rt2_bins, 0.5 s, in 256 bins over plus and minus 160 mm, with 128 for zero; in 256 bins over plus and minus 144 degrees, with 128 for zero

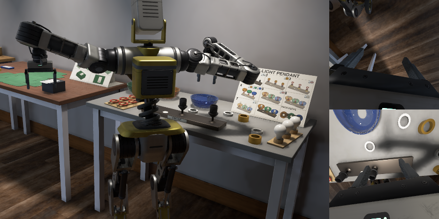R 226 -392 212, 0 1 -100, -69 -72 -1, 80. L 250 470 197, 0 0 -100, 0 100 0, 110. Base. Camera -1390 388 599, 90 -30 -30, -30 -95 5

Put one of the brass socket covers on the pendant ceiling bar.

0 88 57 78 128 128 118 70 128 128 128 128 128 128 0 128 128 128
